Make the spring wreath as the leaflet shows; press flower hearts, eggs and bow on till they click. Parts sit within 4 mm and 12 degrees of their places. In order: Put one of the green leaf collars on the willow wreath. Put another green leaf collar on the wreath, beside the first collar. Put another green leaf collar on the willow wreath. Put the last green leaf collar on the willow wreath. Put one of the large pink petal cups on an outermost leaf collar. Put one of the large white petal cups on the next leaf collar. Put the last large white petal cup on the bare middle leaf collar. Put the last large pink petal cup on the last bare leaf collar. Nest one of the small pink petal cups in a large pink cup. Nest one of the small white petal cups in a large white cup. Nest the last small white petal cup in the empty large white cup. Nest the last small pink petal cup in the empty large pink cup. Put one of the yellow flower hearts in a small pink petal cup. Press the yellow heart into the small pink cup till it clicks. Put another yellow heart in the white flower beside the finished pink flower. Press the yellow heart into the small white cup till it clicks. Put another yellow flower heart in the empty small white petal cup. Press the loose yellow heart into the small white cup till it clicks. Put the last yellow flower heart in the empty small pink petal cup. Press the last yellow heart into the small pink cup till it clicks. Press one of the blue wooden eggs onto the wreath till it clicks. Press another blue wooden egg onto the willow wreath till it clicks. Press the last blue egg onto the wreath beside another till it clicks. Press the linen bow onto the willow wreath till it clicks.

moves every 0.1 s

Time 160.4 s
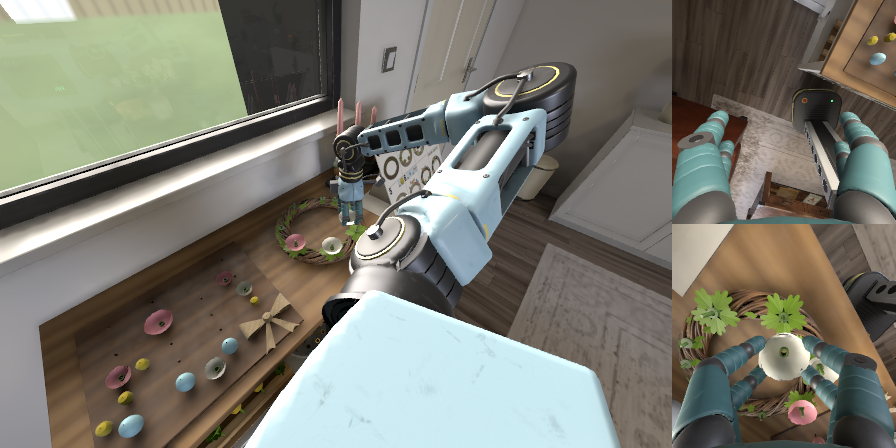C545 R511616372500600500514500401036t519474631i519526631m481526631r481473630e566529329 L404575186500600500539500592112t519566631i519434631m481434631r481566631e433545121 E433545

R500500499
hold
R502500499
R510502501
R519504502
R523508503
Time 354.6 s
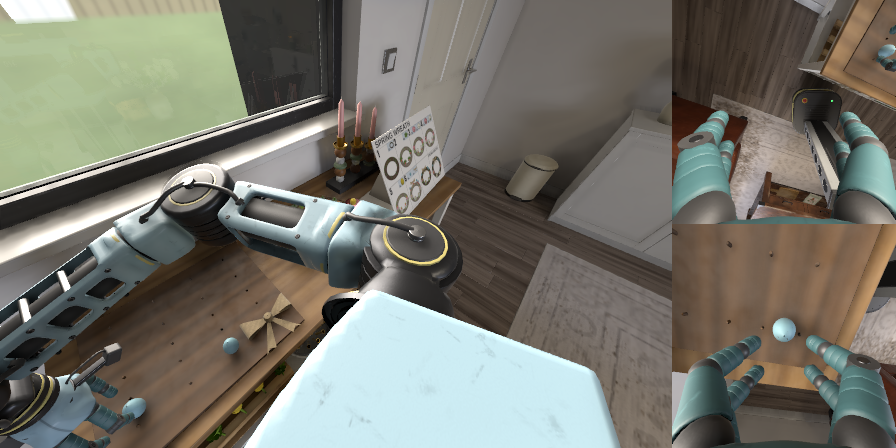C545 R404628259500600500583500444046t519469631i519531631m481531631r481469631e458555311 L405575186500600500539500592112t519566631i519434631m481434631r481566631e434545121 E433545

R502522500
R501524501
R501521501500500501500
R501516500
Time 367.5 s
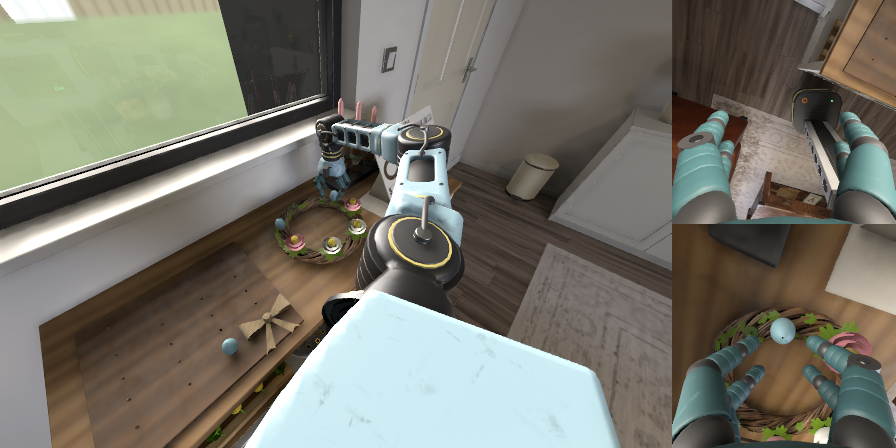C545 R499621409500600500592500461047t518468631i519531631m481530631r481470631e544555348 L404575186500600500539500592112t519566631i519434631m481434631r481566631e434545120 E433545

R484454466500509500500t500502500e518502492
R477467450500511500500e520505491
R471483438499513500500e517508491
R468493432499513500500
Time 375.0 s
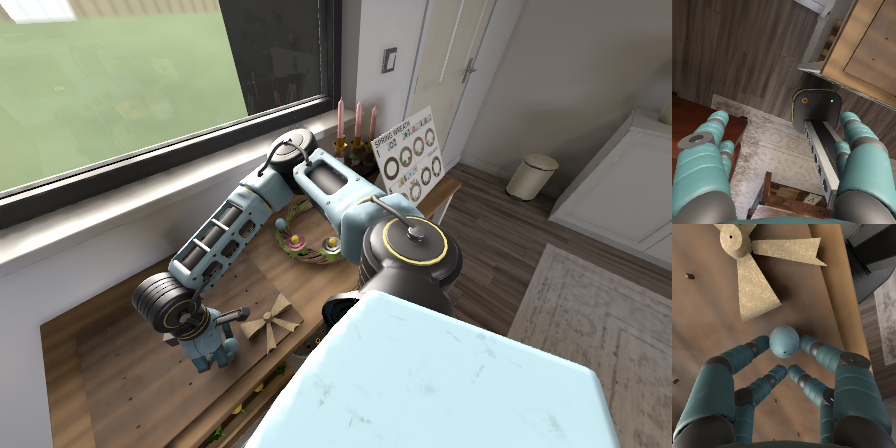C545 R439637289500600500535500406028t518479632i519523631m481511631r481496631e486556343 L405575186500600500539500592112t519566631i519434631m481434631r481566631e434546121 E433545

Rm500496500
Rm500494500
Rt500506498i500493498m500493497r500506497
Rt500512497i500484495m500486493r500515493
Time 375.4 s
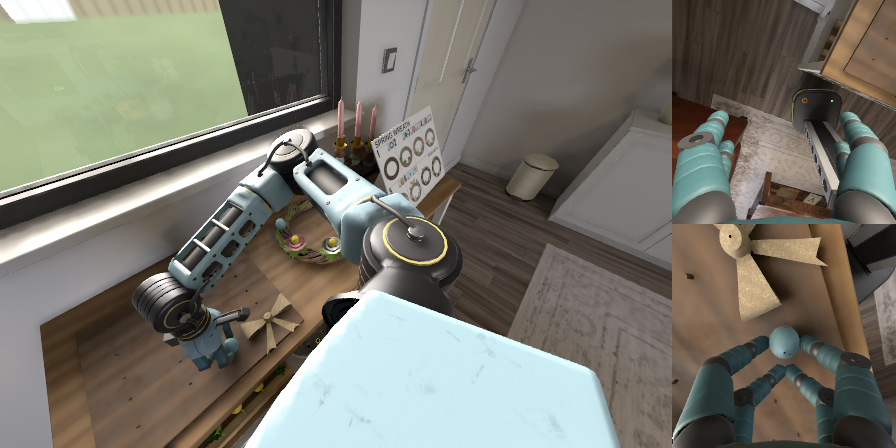C545 R439637289500600500535500406027t518479631i519522631m481508631r481495631e486556343 L405575186500600500539500592112t519566631i519434631m481434631r481566631e434546121 E433545

Rt500503500i500498500m500496499r500501500
Rt500504499i500492498m500490496r500508496
Rt500510496i500483494m500482491r500516491
Rt500515494i500476490m500476486r500523486
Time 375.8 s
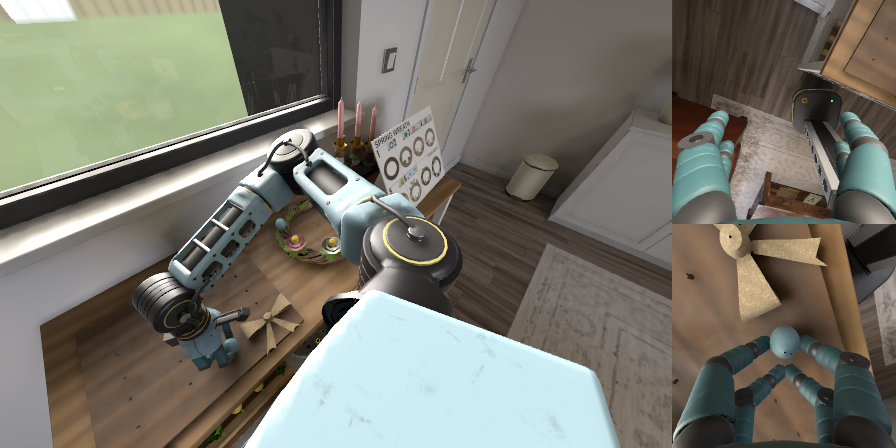C545 R439637289500600500535500406024t518481631i519521631m481507631r481496631e486556343 L405575186500600500539500592112t519566631i519434631m481434631r481566631e434546121 E433545

hold
R501496500
R501490500m500477487
R501479500
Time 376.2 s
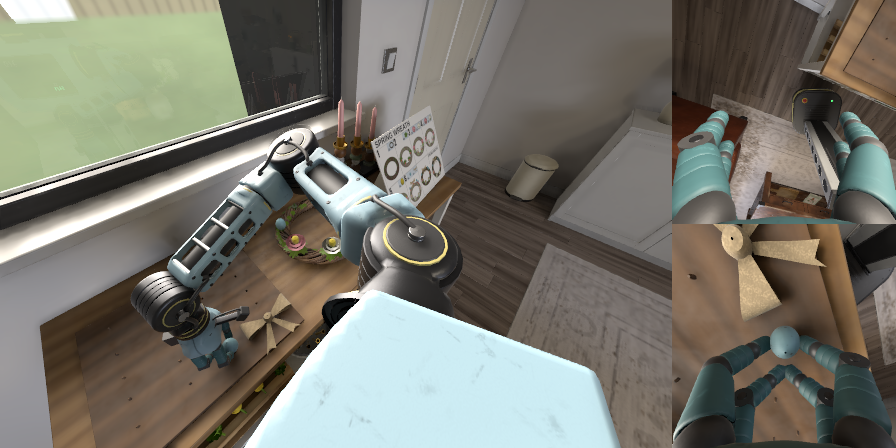C545 R439636289500600500535500406023t518481630i519521631m481506631r481496631e486556343 L405575186500600500539500592112t519566631i519434631m481434631r481566631e434546121 E433545

R501468501
R501463501e506483503
R502466500e504483502
R501475500
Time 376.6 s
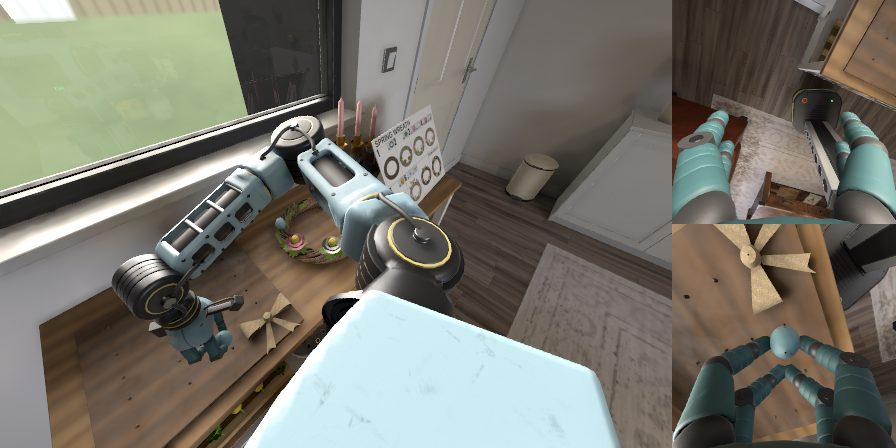C545 R439625289499600500535500406023t518481630i519521631m481506631r481496631e488551344 L405575186500600500539500592112t519566631i519434631m481434631r481566631e434546121 E433545

R501485500
hold
hold
hold
hold
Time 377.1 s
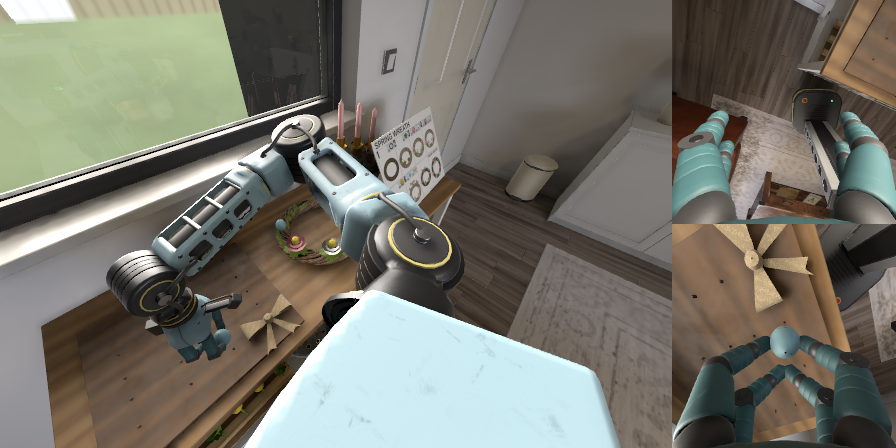C545 R439624289500600500535500406023t518481630i519521631m481506631r481496631e489550344 L405576186500600500539500592112t519566631i519434631m481434631r481566631e434546120 E433545

R504496510
R508492521500501500500
R513485539500502500500
R517481552500502500500
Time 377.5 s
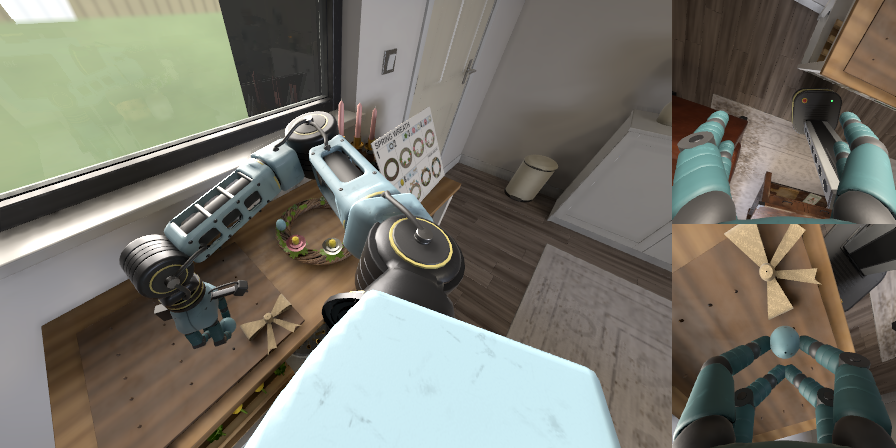C545 R442621296500600500534500406023t518481630i519521631m481506631r481496631e494550347 L405576186500600500539500592112t519566631i519434631m481434631r481566631e435546121 E433545

R520478562500503500500
R522478566500503500500
R523481569500504499500
R523485570
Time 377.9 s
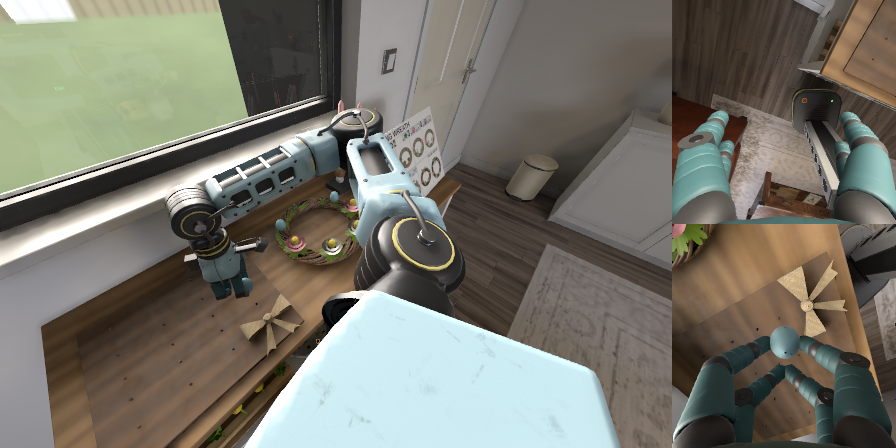C545 R448614316500600499531499405023t518481630i519521631m481506631r481496631e513549352 L404576186500600500539500592112t519566631i519434631m481434631r481566631e434546120 E433545

R522492571501504499500
R523497571
R523501572501504500500
R524503572501504500500
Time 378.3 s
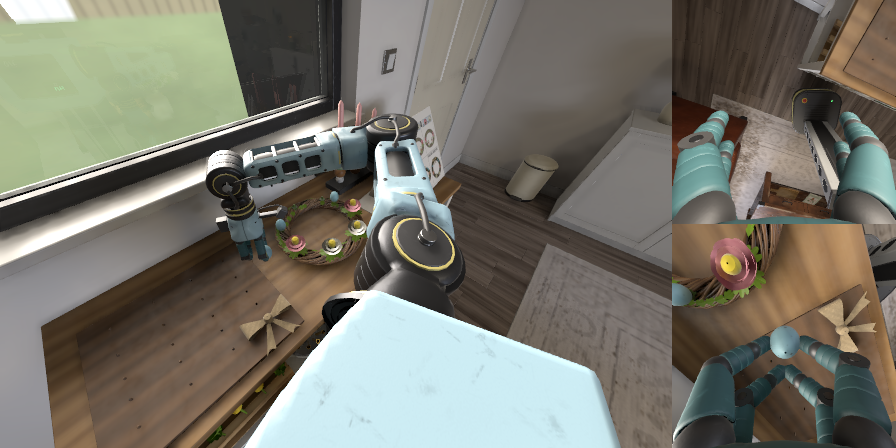C545 R454613339500600499527499404023t518481630i519521631m481506631r481496631e528552352 L404576186500600500539500592112t519566631i519434631m481434631r481566631e434546120 E433545

R523504572501504500500
R523504571
R523504571501503499500
R523504571501503499500
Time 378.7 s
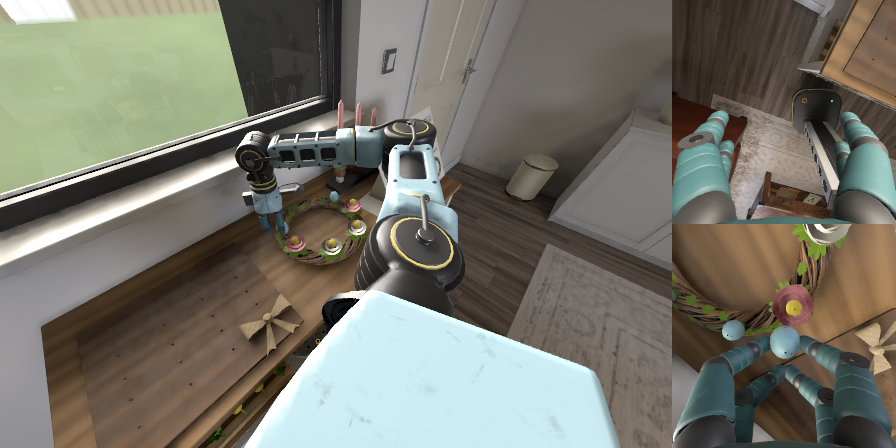C545 R461615361500600499524499403023t518481630i519521631m481506631r481496631e537553351 L404576186500600500539500592112t519566631i519434631m481434631r481566631e434546120 E433545

R524504572501504500500
R523503572502504500500
R523503572502504500500
R523503571502504500500
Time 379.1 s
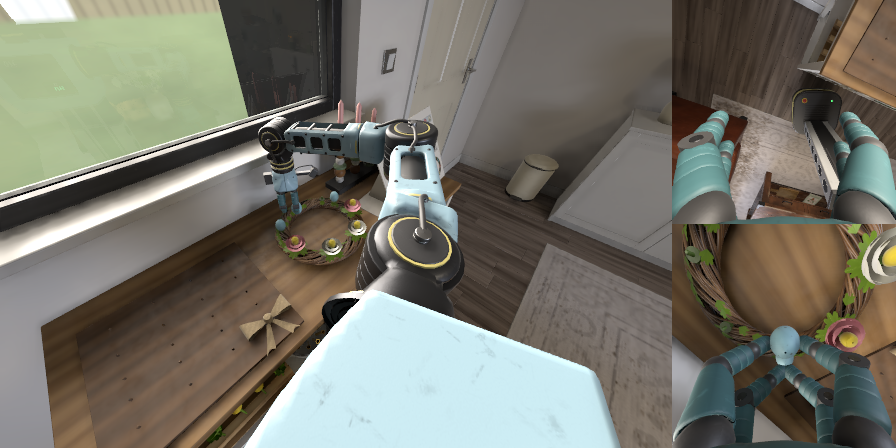C545 R468616384500600499520499402023t518481630i519521631m481506631r481496631e537554351 L404576186500600500539500592112t519566631i519434631m481434631r481566631e434546120 E433545

R523503571e481496504 Le500500501
R523502570501503500500e474495505
R521501565502503500500e468495505
R519501557502503500500
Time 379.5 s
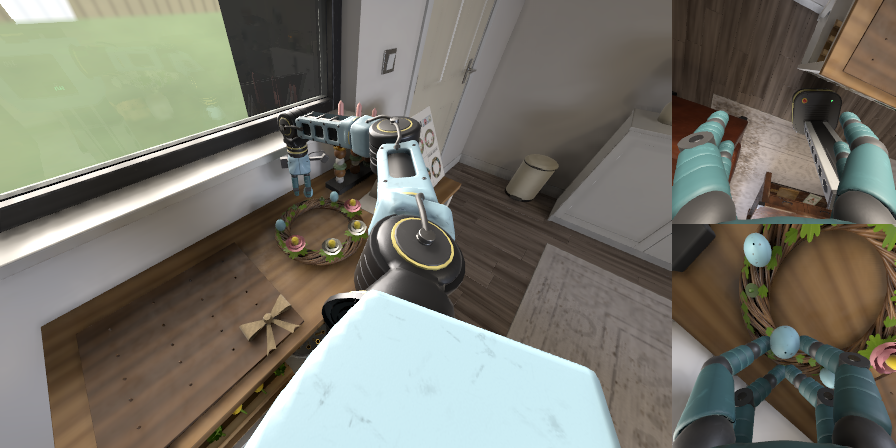C545 R475617405499600498517498401023t518481630i519521631m481506631r481496631e530553352 L404576186500600500539500592112t519566631i519434631m481434631r481566631e434546120 E433545

R514501544
R510500531
R506499518
hold
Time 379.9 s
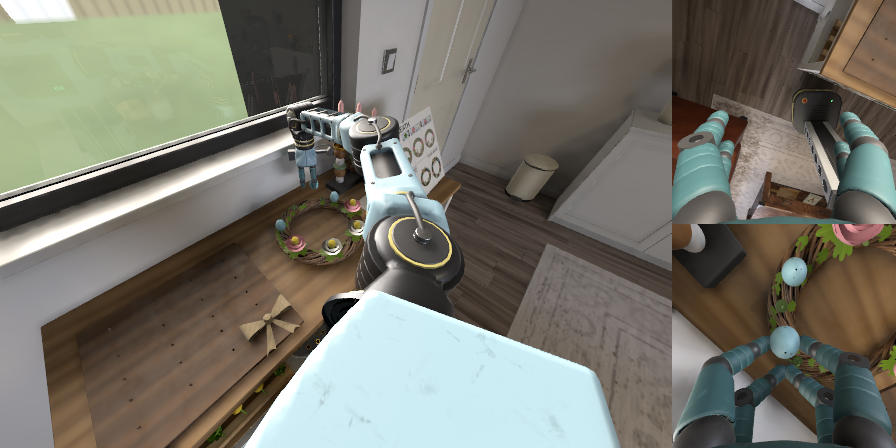C545 R478617415499600499516499401023t518481630i519521631m481506631r481496631e522553352 L404576186500600500539500592112t519566631i519434631m481434631r481566631e434546120 E433545

hold
hold
hold
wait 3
R500499498
